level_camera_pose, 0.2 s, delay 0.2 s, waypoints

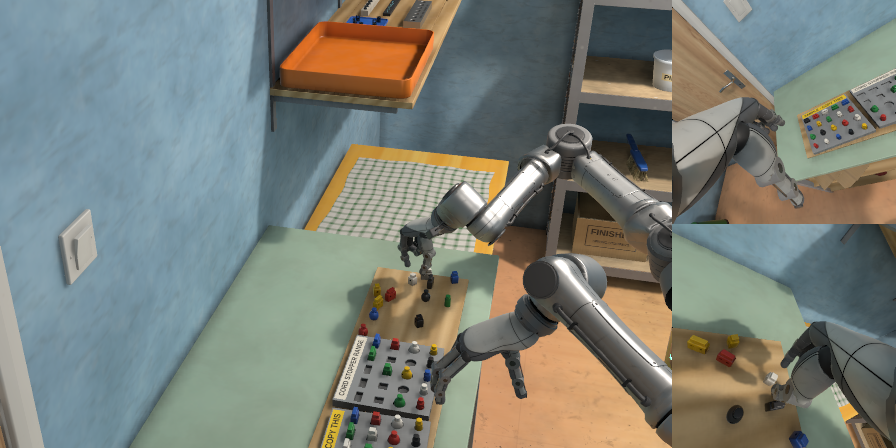R 189 1105 1713, 0 100 0, -67 0 75, 17, tips 15 28 134, 16 75 135, 6 47 80, -11 43 71. L 224 885 1034, 0 100 0, 100 0 -2, 104, tips 9 10 133, 25 -112 135, 6 -113 135, -11 -113 131. Base. Camera 1164, 0 50 86, 100 -1 0
R547776678500600500433500575017t500500500i500500500m500500500r500500500 L556721509500600500600500498104t500500500i500500500m500500500r500500500 B500500500

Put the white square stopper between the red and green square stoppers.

R546782678500600500433500575011t501504500i500496500m500501500r500501500 L556721508500600500600500498104
